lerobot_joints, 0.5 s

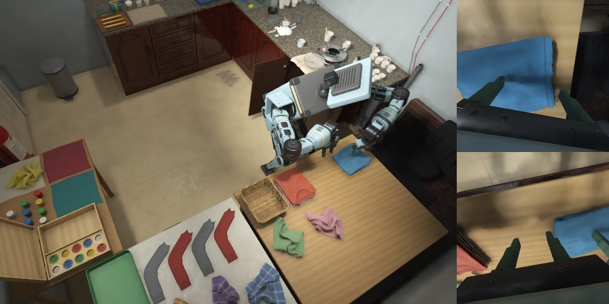R joints 135 26 -91 130 84 -89 98, 403 -61 850, 26 3 -97, -11 99 0, 53. L joints 143 37 -109 116 98 -80 62, 468 164 814, 1 6 -100, 23 97 7, 110. Torso joints 276. Base. Camera 1035 -1110 2361, -50 27 -83, 44 90 3
{"right_j1.pos": 135.0, "right_j2.pos": 26.2, "right_j3.pos": -91.2, "right_j4.pos": 130.3, "right_j5.pos": 83.8, "right_j6.pos": -88.9, "right_j7.pos": 98.1, "right_grip.pos": 48, "left_j1.pos": 142.9, "left_j2.pos": 37.4, "left_j3.pos": -109.3, "left_j4.pos": 115.5, "left_j5.pos": 97.7, "left_j6.pos": -80.0, "left_j7.pos": 61.9, "left_grip.pos": 100, "t1.pos": 275.7, "forward.pos": 0.0, "left.pos": 0.0, "turn_left.pos": 0.0}

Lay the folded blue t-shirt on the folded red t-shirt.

{"right_j1.pos": 134.8, "right_j2.pos": 25.8, "right_j3.pos": -91.3, "right_j4.pos": 129.9, "right_j5.pos": 83.5, "right_j6.pos": -88.8, "right_j7.pos": 98.1, "right_grip.pos": 48, "left_j1.pos": 143.3, "left_j2.pos": 35.2, "left_j3.pos": -107.1, "left_j4.pos": 112.6, "left_j5.pos": 99.9, "left_j6.pos": -81.3, "left_j7.pos": 39.5, "left_grip.pos": 83, "t1.pos": 276.3, "forward.pos": 0.0, "left.pos": 0.0, "turn_left.pos": 0.0}
